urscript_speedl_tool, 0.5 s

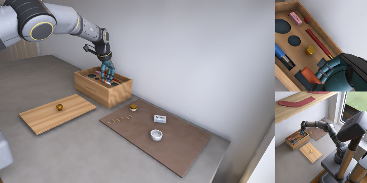R -129 349 768, -19 95 -25, 57 31 76, 12, tips 13 28 104, 18 52 105, 3 52 105. Base. Camera 472, 4 46 89, 100 -9 0

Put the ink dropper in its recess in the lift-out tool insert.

speedl(in_tool([-0.001, 0.008, 0.029, 0.00, 0.00, 0.00]), a=5)
rq_move(255)
set_thumb([0.000, 0.000, 0.000])
set_index([-0.001, -0.003, -0.001])
set_middle([0.000, 0.000, 0.000])
set_base([0.000, 0.000, 0.000])
